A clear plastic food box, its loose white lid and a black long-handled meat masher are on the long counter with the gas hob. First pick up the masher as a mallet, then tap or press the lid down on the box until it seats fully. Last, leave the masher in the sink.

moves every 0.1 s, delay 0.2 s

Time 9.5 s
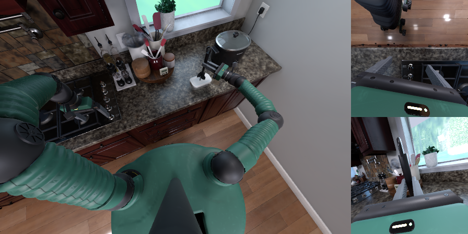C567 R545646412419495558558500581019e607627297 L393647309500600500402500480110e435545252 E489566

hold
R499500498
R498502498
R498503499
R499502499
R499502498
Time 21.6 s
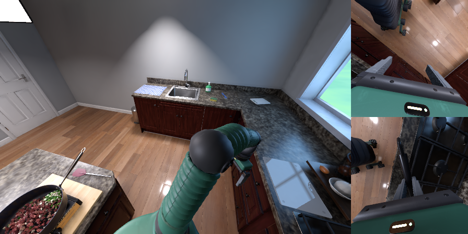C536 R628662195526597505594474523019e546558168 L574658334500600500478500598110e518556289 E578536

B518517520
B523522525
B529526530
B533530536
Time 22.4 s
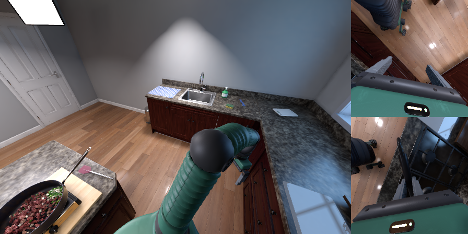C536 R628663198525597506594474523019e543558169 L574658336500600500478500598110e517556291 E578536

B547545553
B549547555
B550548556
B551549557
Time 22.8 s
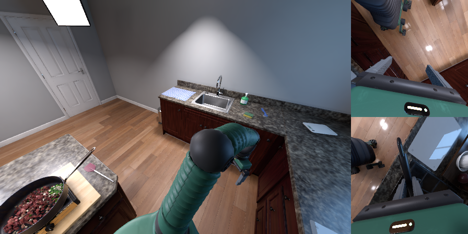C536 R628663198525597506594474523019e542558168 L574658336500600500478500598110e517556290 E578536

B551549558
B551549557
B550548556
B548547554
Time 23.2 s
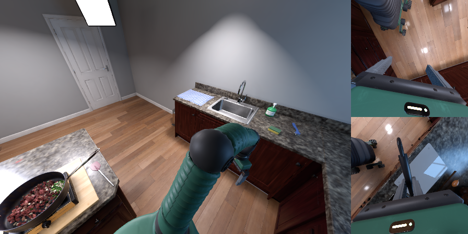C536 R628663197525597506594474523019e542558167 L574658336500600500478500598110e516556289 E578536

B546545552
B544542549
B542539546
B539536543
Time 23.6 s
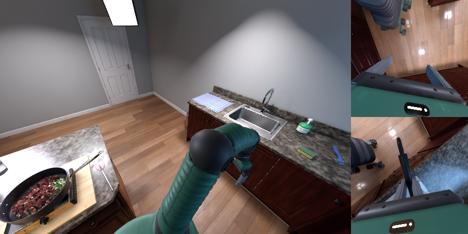C536 R627662197525597505594474523019e542558166 L573658335500600500478500598110e516556288 E578536

B535532539
B531528534
B526525529
B522521524
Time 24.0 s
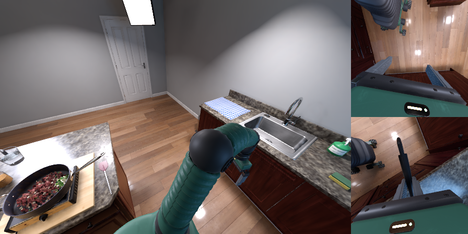C536 R627662196525597505594474523019e543558167 L573658335500600500478500598110e516556288 E578536

B517515519
B512510513
B507506507
hold
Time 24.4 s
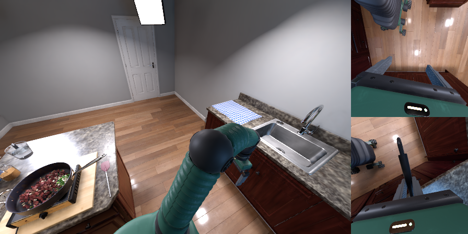C536 R628662196525597505594474523019e545558168 L574658334500600500478500598110e517556290 E578536

hold
hold
hold
hold
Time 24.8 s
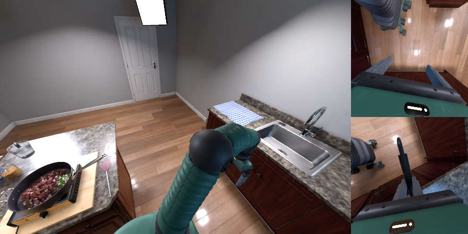C536 R628662196525597506594474523019e546558170 L574658335500600500478500598110e518556291 E578536

hold
E489501
E466504
E436508
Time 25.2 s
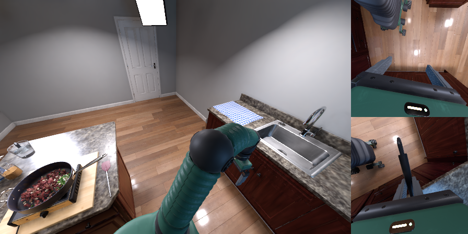C536 R628662197525597506594474523019e546558170 L574658335500600500478500598110e518556292 E578536

E405513
E378516
E359519
E349520
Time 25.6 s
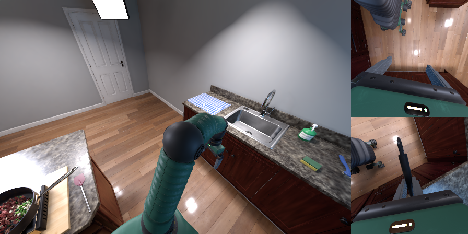C538 R631661236523597513583474549019e561557187 L539657352500600500451500587110e498555294 E561538

E350520
E361518
E381516
E409512
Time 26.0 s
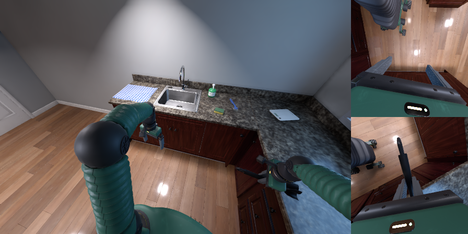C542 R606660306512597523543474586019e573555227 L465656354500600500411500546110e462554283 E528542

E442508
hold
hold
hold
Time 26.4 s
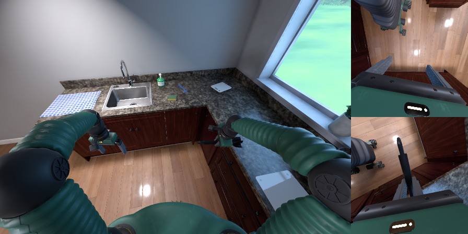C546 R559658346500597526499474597019e566554260 L412654326500600500400500501110e441552261 E501546

hold
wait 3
B502501500
B505504501
B509508502
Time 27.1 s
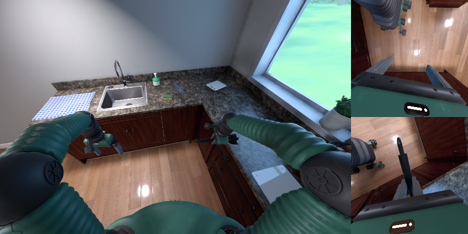C546 R556658348500597526497474597019e565554262 L410654324500600500400500499110e441552260 E500546

B513512503
B517515503
B522519504
B526523505
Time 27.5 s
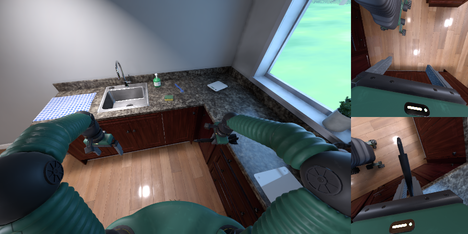C546 R556658348499596526497474596019e564554263 L409654324499600500400499499110e439552261 E500546

B529526506
B533528507
B536531507
B539535507
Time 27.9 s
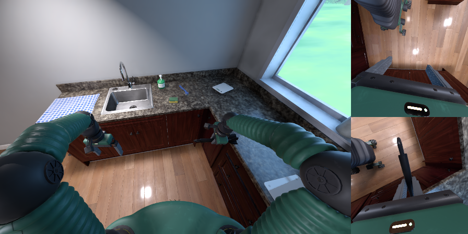C546 R556658348500597526497474596019e564554263 L409654324500600500400500499110e439552261 E500546

B542537508
B545539509
B547541509
B549544510
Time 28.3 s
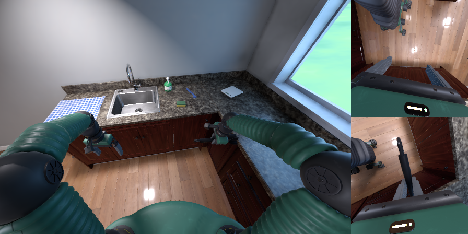C546 R556658348500597526497474596019e564554263 L409654324500600500400500499110e439552261 E500546

L499499499 B551545510
B552546510
B553547510
B553548510
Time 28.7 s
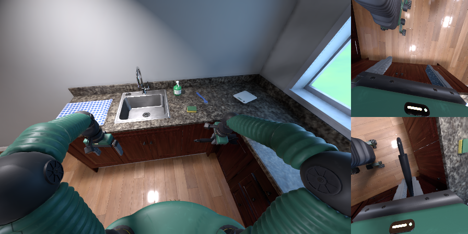C546 R556658348500597526497474597019e564554262 L409654324500600500400500499110e440552260 E500546

B554548511
B554547511
B554547511
B553547510
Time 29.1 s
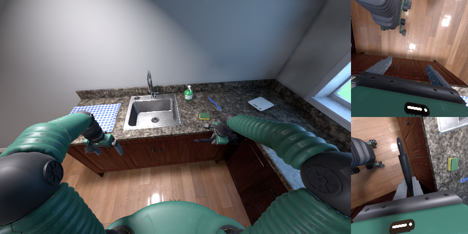C546 R556658348500597526497474597019e565554262 L410654324500600500400500499110e440552260 E500546

B552546510
B551545510
B549544510
B547542509
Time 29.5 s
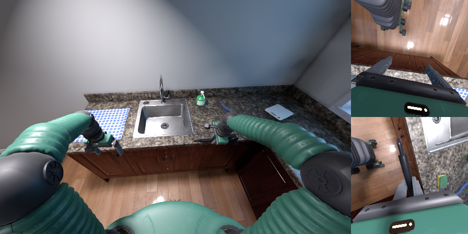C546 R556658348500597526497474597019e565554262 L410654324500600500400500499110e441552259 E500546

B545539509
B543537508
B540535508
B536532507
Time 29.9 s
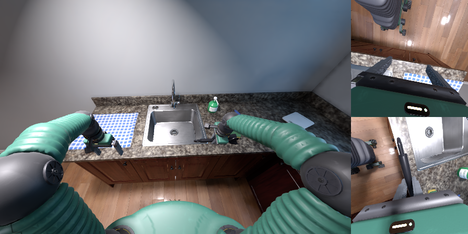C546 R557658347500597526497474597019e566554261 L410654324500600500400500499110e441552259 E500546

B533529506
B530526506
B526523505
B522520504
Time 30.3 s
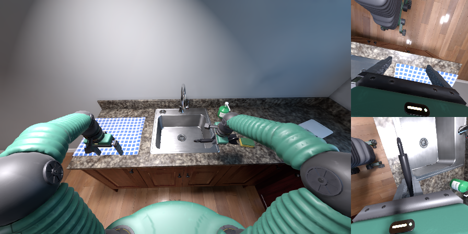C546 R557658347500597526497474597019e566554261 L410654323500600500400500499110e441552259 E500546

B518516504
B514512503
B510509502
B506505501
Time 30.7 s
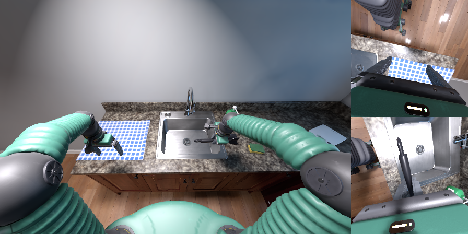C546 R557658347500597526497474597019e565554262 L410654323500600500400500499110e441552260 E500546

hold
hold
hold
hold
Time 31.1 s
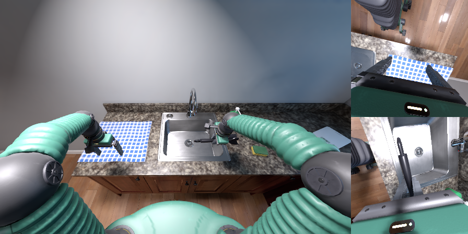C546 R557658347500597526497474597019e567554261 L411654324500600500400500499110e442552259 E500546

hold
hold
hold
hold
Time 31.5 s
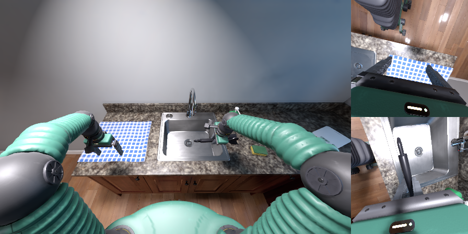C546 R556658348500597526497474596019e565554262 L410654324500600500400500499110e440552260 E500546

hold
R489500513
R476502529
R470508537
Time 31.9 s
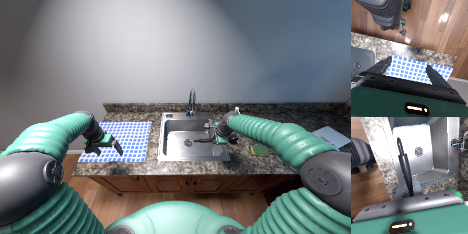C546 R556658348500597526497474597019e565554262 L410654324500600500400500499110e441552260 E500546

R469514539
R471520537
R474526533
R478533528
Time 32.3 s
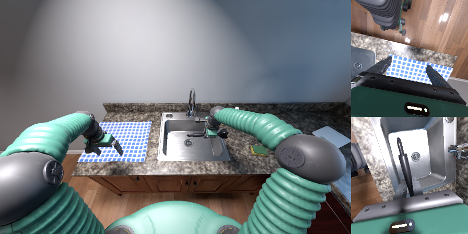C546 R545662362500597525497475597019e565561277 L410654324500600500400500499110e441552260 E500546

R481538525e492532534
R484542521
R488546518
R491548514
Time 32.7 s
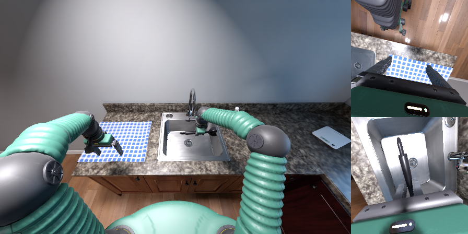C546 R535677375500597525497475597019e561574293 L410654324500600500400500499110e441552260 E500546

R493548511
R495549508
R497550506501500501500
R498550504e495538516
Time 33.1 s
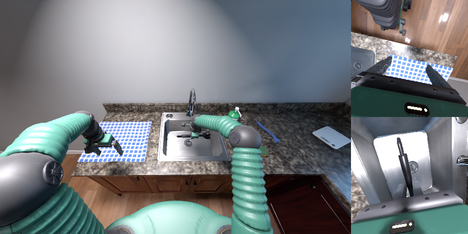C546 R530698381500597525497475597019e556588304 L410654324500600500400500499110e441552259 E500546

R499550503e495540514
R499551502e494542512
R499550501
R500547501
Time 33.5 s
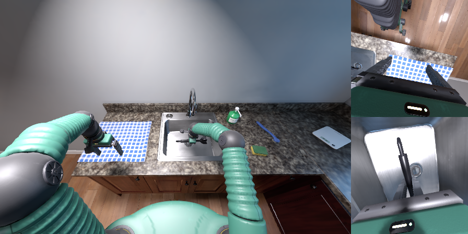C546 R529720384499597525498475597019e553604310 L410654324500600500400500499110e441552259 E500546

R501543500
R501535499
R501526499
R501513499
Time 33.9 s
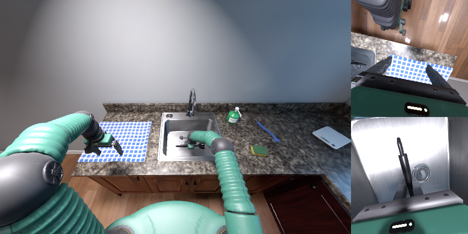C546 R529741385499597525498475597019e550622313 L410654324500600500400500499110e441552259 E500546

R501503499
hold
hold
R500499499
